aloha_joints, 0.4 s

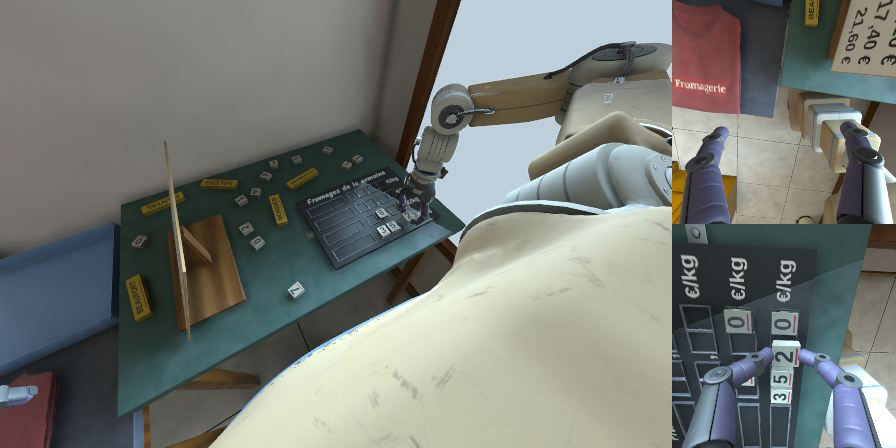R joints 110 82 -129 117 -72 -7 -46, 250 -478 911, -1 0 -100, -98 19 1, 25, tips 0 -19 145, 0 23 146. L joints -34 136 57 133 -71 34 -97, 286 291 1126, 0 0 -100, 0 -100 0, 126, tips 0 75 146, 0 -74 147. Torso joints 567. Base. Head -40 54. Camera 73 -49 1427, 45 -38 -81, -64 -77 0
[-0.591, 2.370, 1.002, 2.313, -1.242, 0.591, -1.697, 1.00, 0.000, 0.075, 0.146, 0.000, -0.074, 0.147, 1.926, 1.440, -2.256, 2.041, -1.249, -0.114, -0.810, 0.20, 0.000, -0.019, 0.145, 0.000, 0.023, 0.146, 0.567, 0.000, 0.000, 0.000, -0.700, 0.936]

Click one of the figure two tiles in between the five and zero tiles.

[-0.591, 2.370, 1.002, 2.313, -1.242, 0.591, -1.697, 1.00, 0.000, 0.075, 0.146, 0.000, -0.074, 0.147, 1.924, 1.433, -2.255, 2.045, -1.248, -0.114, -0.800, 0.08, 0.000, 0.011, 0.128, 0.000, -0.023, 0.118, 0.567, 0.000, 0.000, 0.000, -0.699, 0.936]
